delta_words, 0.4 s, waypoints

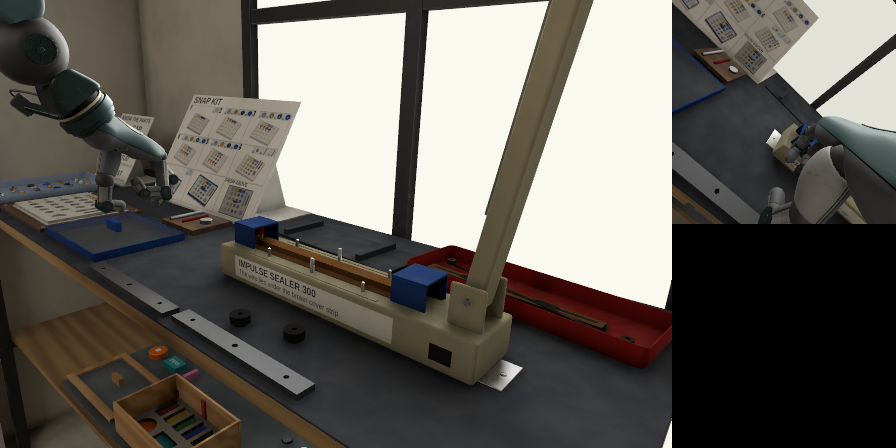R -271 183 654, 0 100 0, 68 0 74, 22, tips 16 21 106, 17 73 108, 6 43 74. Base. Camera 310, 1 28 96, 100 -3 0

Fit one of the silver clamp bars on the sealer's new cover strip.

R right 0 tipaway 0 open 1t501500501i500500500m500500500 B533500500
